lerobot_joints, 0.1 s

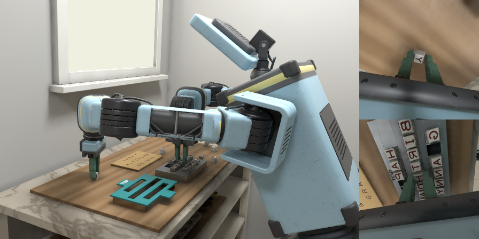R joints 120 4 -91 104 91 -94 6, 378 45 60, 1 -9 -100, -100 -8 0, 17. L joints 126 43 -105 84 96 -80 66, 583 282 37, 0 0 -100, -44 90 0, 26. Torso joints 380. Base. Camera -176 1075 471, 47 -85 -21, -87 -49 5
{"right_j1.pos": 119.9, "right_j2.pos": 3.8, "right_j3.pos": -91.3, "right_j4.pos": 104.4, "right_j5.pos": 91.0, "right_j6.pos": -93.6, "right_j7.pos": 6.2, "right_grip.pos": 15, "left_j1.pos": 126.0, "left_j2.pos": 42.7, "left_j3.pos": -105.2, "left_j4.pos": 84.1, "left_j5.pos": 96.5, "left_j6.pos": -80.0, "left_j7.pos": 66.4, "left_grip.pos": 23, "t1.pos": 379.6, "forward.pos": 0.0, "left.pos": 0.0, "turn_left.pos": 0.0}

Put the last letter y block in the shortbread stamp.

{"right_j1.pos": 120.0, "right_j2.pos": 3.7, "right_j3.pos": -92.6, "right_j4.pos": 104.4, "right_j5.pos": 90.8, "right_j6.pos": -92.3, "right_j7.pos": 6.2, "right_grip.pos": 11, "left_j1.pos": 126.8, "left_j2.pos": 42.5, "left_j3.pos": -106.5, "left_j4.pos": 84.1, "left_j5.pos": 97.2, "left_j6.pos": -79.3, "left_j7.pos": 66.3, "left_grip.pos": 14, "t1.pos": 379.8, "forward.pos": 0.0, "left.pos": 0.0, "turn_left.pos": 0.0}
